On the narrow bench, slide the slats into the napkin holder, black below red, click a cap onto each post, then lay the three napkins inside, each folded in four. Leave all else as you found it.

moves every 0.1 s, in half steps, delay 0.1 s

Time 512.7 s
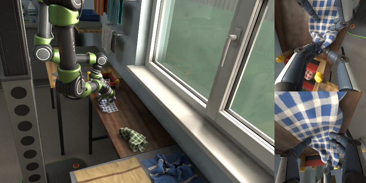C528 R465697570483586548404496472047t500467646i512532646m488531647e438611463 L454683584529595515417532454000t500508645i512498646m488498646e374609552

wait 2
R503492488498500497500
R509474478496502495500 L500498497
R522448456494502495500i500499501 L502496493502502499500
R535428434491502494500 L506492485503502498500
R549426406488502494500i500501500 L509486476508502497500
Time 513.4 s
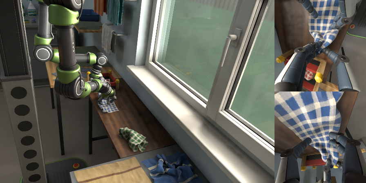C528 R467694568484587546404497473047t500467646i512531647m488531647e438611460 L455683584529595515417532454000t500508645i512498646m488498646e374609553

R557434389485504494500i500501499 L515482466510502497500
R561448381484504492500 L517480460512502499500
R561458381484504492500 L520482457513502500500
R558466381482504493500 L520484457517504502500
R558472381482504493500 L522490456522504503500
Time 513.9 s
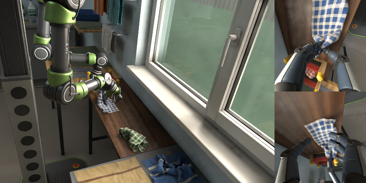C528 R478682547489592538403499475047t500467646i512531647m488531647e431610446 L458680578530593520417536458000t500508645i512498646m488498646e373609555

R558474381482506493500 L522496456528504507500
R558474381482506493500 L520500457533504508500
R558474381481506494500 L519504458537504510500
R558476384482504496500 L517508460537506510500
R554476389482504496500 L517514462538504511500
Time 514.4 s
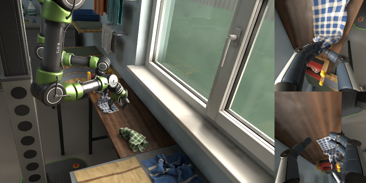C528 R490676524494596528402500478047t500467646i512532647m488531647e421607440 L462679570526589537414539467000t500508645i512498646m488498646e377610560

R549478398484504495500 L516518465538504511500
R542482416486504495500 L516520468537504510500
R532486436489504496500 L513518470534504509500
R519492458 L509516476528504507500
L508512481521502504500t500470480
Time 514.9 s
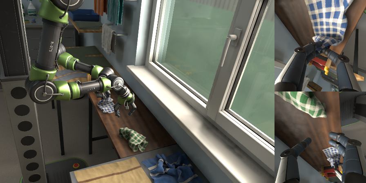C528 R500672505497598518402501481047t500467646i512532647m488531647e414606443 L465682564522578558410540480000t500508645i512498646m488498646e389611559

L504508489
L501504494507500502500
hold
hold
hold
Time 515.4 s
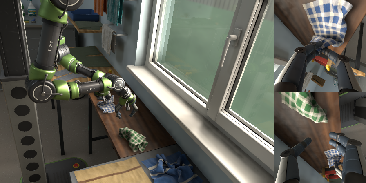C528 R501672502498599517402501481047t500467646i512532647m488531647e413606443 L467683562520573565409539484000t500507645i512498646m488498646e394611558

hold
hold
hold
R498498501 L497500502
L497502502
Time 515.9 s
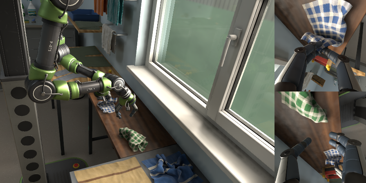C528 R501672502498599517402501481047t500467646i512532647m488531647e413606443 L467683562520573565409539484000t500507645i512498646m488498646e394611558

hold
hold
hold
R501498494 L501502494501500502500
R505498484497502500500 L503504488505498504500
R511498472494506499500 L507510480510496510500
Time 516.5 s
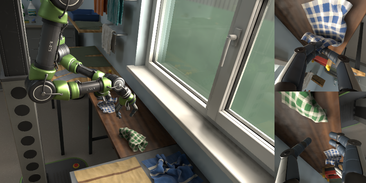C528 R501672502498599517402501481047t500467646i512532647m488531647e413606443 L466684562520573565409539484000t500507645i512498646m488498646e394611558

R517498462493508500500 L511514474512494513500
R520498457493510500500 L511520472515492516500
R521498454493510500500 L511520472515492516500
R520498457492510499500 L510522473512492516500
R517498460492510499500 L508520477511492514500
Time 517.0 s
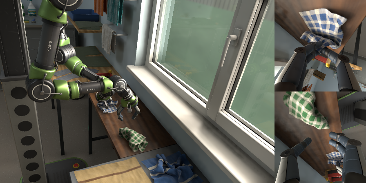C528 R505672495498599513401500486047t500467646i512532647m488531647e412607446 L468687557511569572407532484000t500507645i512498646m488498646e406609552

R515496466 L506516481507494512500
R511498474494506499500 L502512486506494508500
R506498485
L499504496
hold
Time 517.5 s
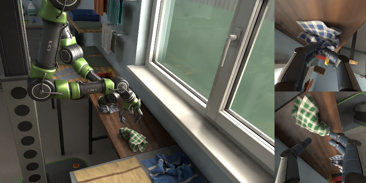C528 R508672489499600509400500491047t500467646i512532647m488531647e412607448 L469690554503565576405526481000t500507645i512498646m488498646e417606547

R497498500
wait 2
Lt500474484i500521488m500519489
Lt500489493i500506495m500504496
Lt500508499i500488499m500487500
Lt500515501i500483500m500482501
Lt500517502i500481501m500480502
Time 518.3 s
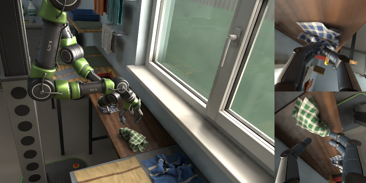C528 R508671489499600509400500491047t500467646i512532647m488531647e412607448 L470690554502565576405526481000t500507643i512495646m488496645e418606546

Lt500511502i500488501m500488501
Lt500503501i500495501m500496501
hold
Lt500499500m500501500
Li500501500
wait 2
L501498492497500500500
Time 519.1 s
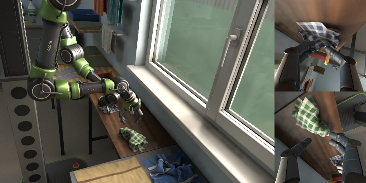C528 R508671489499600509400500491047t500467646i512532647m488531647e412607448 L470690554502565576405526481026t500522646i512479647m488479647e418606546

L504496482493502498500
L512494469491502494500
L516490461487502492500
L517480460482504486500
L515470464478506481500
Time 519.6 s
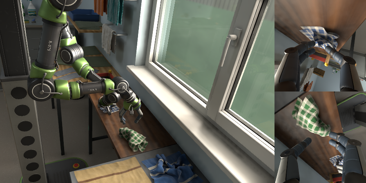C528 R508671489499600509400500491047t500467646i512532647m488531647e412607448 L472689549505569573406527481026t500522646i512479647m488479647e417606546

L508460474479510476500
L505456484480510473500
L501458492482510476500
L499466496486508481500
L499478498
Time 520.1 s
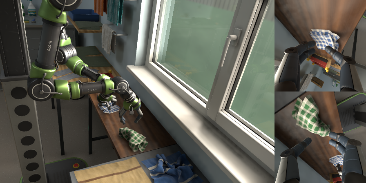C528 R508671489499600509400500491047t500467646i512532647m488531647e412607448 L474682544520576562410539481026t500522646i512479647m488479647e406609551

hold
hold
hold
hold
L496498505497494500500t500503500i500497500m500497500
L494498512493486500500
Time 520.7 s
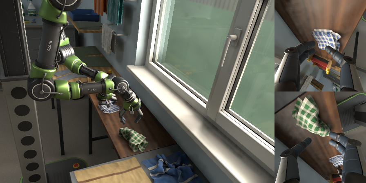C528 R508672489499600509400500491047t500467646i512532647m488531647e412607448 L474680544524577559411542482026t500522646i512479647m488479647e402610553

L491496522487474502500i500498500
L489496528481464502500m500499500
L490496533478458501500
L488496534477456500500
L488496534479454498500
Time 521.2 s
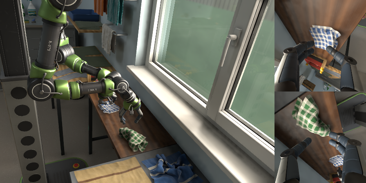C528 R508671489499600509400500491047t500467646i512532647m488531647e412607448 L473680548513582556415539464031t500525646i512477647m488476647e402610554

L488496534479454496500
L488498534479454496500
L488498531479454496500
L487500530481454494500
L489500528482454493500
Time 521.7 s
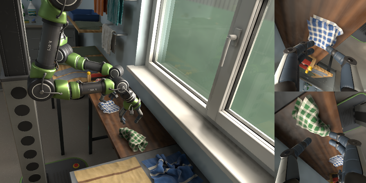C528 R508671489499600509400500491047t500467646i512532647m488531647e412607448 L471680554499589545432532434031t500525646i512477647m488476647e399610557

L489500528482454493500
L489500528484454492500
L489502526484454492500
L489502526486454491500
L491504524486452491500
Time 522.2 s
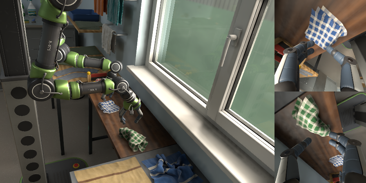C528 R508671489499600509400500491047t500467646i512532647m488531647e412607448 L468680559491594532458526413031t500525646i512477647m488476647e395611559

L490504523487452492500
L490504523487452492500
L491504522488452491500
L490506520488452491500
L492506519489452488500
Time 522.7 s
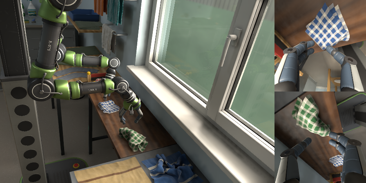C528 R508671489499600509400500491047t500467646i512532647m488531647e412607448 L467681564488597519490518402031t500525646i512477647m488476647e391611559

L492506519489452488500
L490506520490452490500
L492506519492452489500
L490506517492452489500
L490508517493452488500
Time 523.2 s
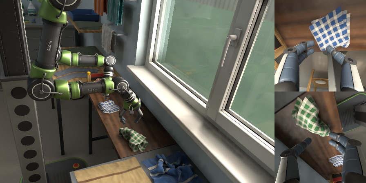C528 R508671489499600509400500491047t500467646i512532647m488531647e412607448 L465683567490599508523510403031t500525646i512477647m488476647e385611557

L490508517493452488500
L489508516493456488500
L491506514496458488500
L491504512497466490500
L494502509498474491500
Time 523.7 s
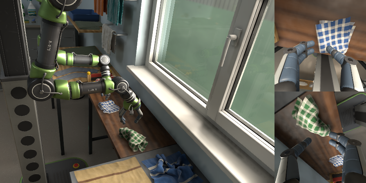C528 R508671489499600508400500491047t500467646i512532647m488531647e412607448 L464684570497600501552503415031t500525646i512477647m488476647e378610554

L496502505498484494500
hold
hold
hold
L499506498500498500500
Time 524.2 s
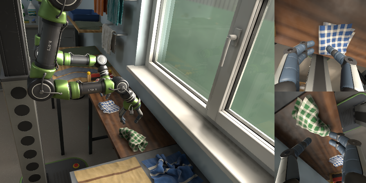C528 R508671489499600508400500491047t500467646i512532647m488531647e412607448 L464685571501600500563500422031t500525646i512477647m488476647e375609552

L500512497
L500524497501496502500
L502532496501494502500
L502538496501492502500
L504540495
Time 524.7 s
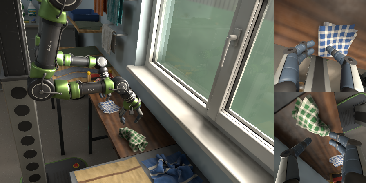C528 R508671489499600508400500491047t500467646i512532647m488531647e412607448 L464689571500600500564500424031t500525646i512477647m488476647e376609553

L502538496500494500500
L500534497
L500528500
L500522500
hold
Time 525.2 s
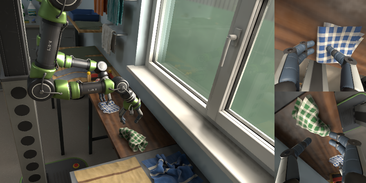C528 R508671489499600508400500491047t500467646i512532647m488531647e412607448 L464696571499600500567501426031t500525646i512477647m488476647e378610554

hold
L497502500
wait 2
L499502498
L499506498
hold
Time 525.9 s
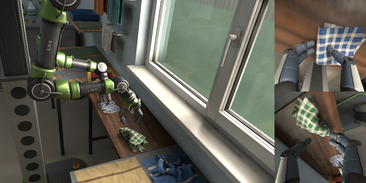C528 R508671489499600508400500491047t500467646i512532647m488531647e412607448 L464697571499600500567501426031t500525646i512477647m488476647e378610554

hold
hold
Lt500496500i500505500m500504500
L499504498i500506500m500505500
L500502497t500495500m500505500
L502502496t500496500i500506500m500505500
